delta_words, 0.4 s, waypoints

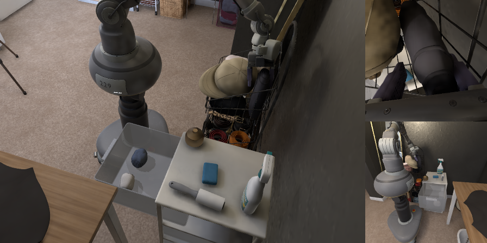R 340 701 806, 13 91 -40, 92 -25 -28, 71. Camera 1620, 3 76 65, 100 -4 0

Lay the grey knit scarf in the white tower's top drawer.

R down 5 near 1 tipaway 0 close 40
